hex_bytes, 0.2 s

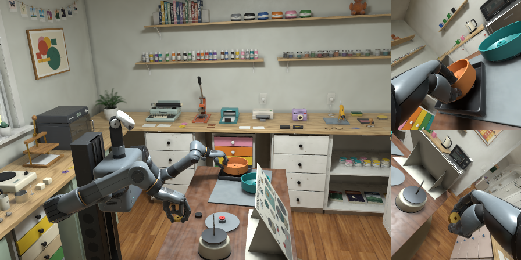R -94 678 1053, 11 99 -8, 99 -11 -3, 22, tips 16 26 124, 25 65 124, 6 63 124, -14 43 56. L 135 861 1881, 35 93 9, -90 37 -23, 0, tips 17 -38 123, 24 -53 124, 6 -51 123, -13 -55 120. Base. Camera 943, -1 31 95, 100 5 0

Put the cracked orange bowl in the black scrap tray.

800800800800800800EBD800800800800800800800800800800800800805831876800800800FFF800800800800800800800800800800800800800800800
